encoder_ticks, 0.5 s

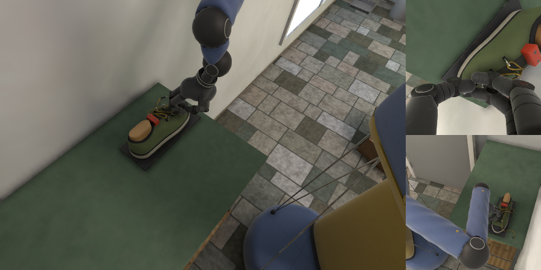R joints 91 55 -118 126 -65 -37 154, 634 -327 99, 35 -10 -93, 94 7 34, 0, tips 0 -8 158, 15 6 159, -15 7 160. Torso joints 835. Base. Camera 585 218 792, -2 -54 -84, -100 -4 5
3084,2670,704,3485,1307,1631,3806,0,0,-8,158,15,6,159,-15,7,160,835,0,0,2048

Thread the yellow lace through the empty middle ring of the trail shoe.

3135,2689,709,3457,1248,1840,3692,0,0,-6,157,15,5,158,-15,4,158,831,0,0,2048
